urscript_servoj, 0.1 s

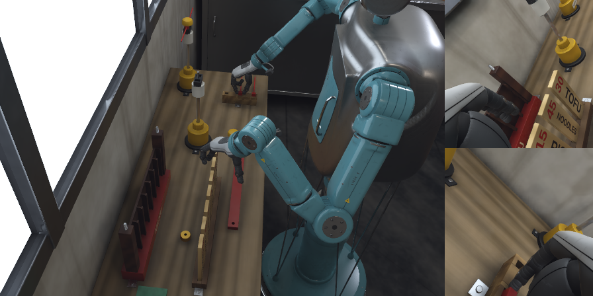R joints 25 76 -65 110 18 -35 70, 385 -390 56, 0 0 -100, 100 -1 0, 5, tips 15 31 125, 16 59 126, 6 43 74. L joints 15 27 -1 130 45 -99 -7, 398 230 228, 0 0 -100, -82 57 0, 96, tips 15 12 123, 21 -106 124, 4 -106 125. Torso joints 417. Base. Camera 349 1058 1065, 5 -74 -68, -99 -10 4
servoj([0.4448, 1.3316, -1.1258, 1.9166, 0.3085, -0.6084, 1.2197]) # right
rq_move(242) # right
set_thumb([0.015, 0.031, 0.125]) # right
set_index([0.016, 0.059, 0.126]) # right
set_middle([0.006, 0.043, 0.074]) # right
servoj([0.2648, 0.4652, -0.0128, 2.2732, 0.7873, -1.7338, -0.1147]) # left
rq_move(0) # left
set_thumb([0.015, 0.012, 0.123]) # left
set_index([0.021, -0.106, 0.124]) # left
set_middle([0.004, -0.106, 0.125]) # left
set_torso([0.417])
set_base([0.000, 0.000, 0.0000])

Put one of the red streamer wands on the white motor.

servoj([0.4448, 1.3306, -1.1264, 1.9153, 0.3093, -0.6084, 1.2186]) # right
rq_move(255) # right
set_thumb([0.016, 0.041, 0.122]) # right
set_index([0.017, 0.049, 0.122]) # right
set_middle([0.006, 0.043, 0.072]) # right
set_base([0.000, 0.000, -0.0003])
